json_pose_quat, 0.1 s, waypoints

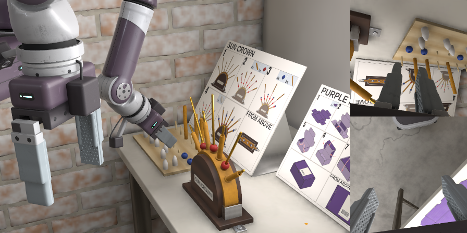R 333 -103 1074, 0 0 -100, 0 100 0, 94. L 198 473 872, 24 62 -75, -83 53 18, 23. Base. Camera 653 -516 1317, -37 86 -34, 92 38 -5
{"right": {"position": [0.333, -0.103, 1.074], "rotation": [0.001, 0.000, -1.000, 0.000], "gripper": 0.094}, "left": {"position": [0.198, 0.473, 0.872], "rotation": [0.262, -0.420, 0.835, 0.242], "gripper": 0.023}, "base": [0.000, 0.000, 0.000]}

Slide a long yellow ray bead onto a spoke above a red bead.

{"right": {"position": [0.334, -0.105, 1.074]}, "left": {"position": [0.199, 0.525, 0.867], "rotation": [0.277, -0.458, 0.819, 0.208]}, "base": [0.000, 0.000, 0.001]}
